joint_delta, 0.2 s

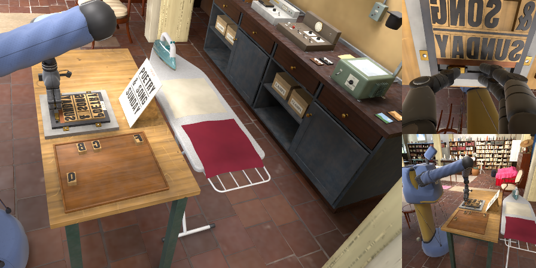R joints 112 13 -115 125 -64 7 -58, 538 38 926, 0 -3 -100, -23 -97 3, 39, tips 0 -30 176, 15 31 178, -15 32 178. Torso joints 678. Base. Camera 205 -1260 1917, 55 54 -64, 79 -59 18

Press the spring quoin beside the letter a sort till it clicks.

R500490494495495506503529t500477502i500513501m500513500 B500500500
